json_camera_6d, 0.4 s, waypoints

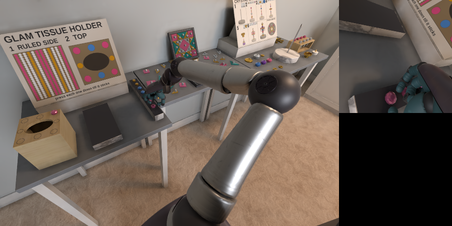R -71 -40 793, 0 70 71, -97 -18 18, 15, tips 17 26 107, 17 68 108, 6 43 74, -10 40 66, -21 39 59. Base. Camera 578, 0 -71 -71
{"arm": {"position": [-0.071, -0.040, 0.793], "rotation": [-0.258, 0.685, -0.681, -0.966, -0.185, 0.180], "gripper": 0.015, "thumb": [0.017, 0.026, 0.107], "index": [0.017, 0.068, 0.108], "middle": [0.006, 0.043, 0.074], "ring": [-0.010, 0.040, 0.066], "little": [-0.021, 0.039, 0.059]}, "base": [0.000, 0.000, 0.000]}

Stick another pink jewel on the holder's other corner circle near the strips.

{"arm": {"position": [-0.076, -0.033, 0.797], "rotation": [-0.258, 0.685, -0.682, -0.966, -0.185, 0.180], "gripper": 0.014, "thumb": [0.017, 0.026, 0.107], "index": [0.017, 0.068, 0.108], "middle": [0.006, 0.043, 0.074], "ring": [-0.010, 0.040, 0.065], "little": [-0.022, 0.040, 0.059]}, "base": [0.000, 0.000, 0.000]}
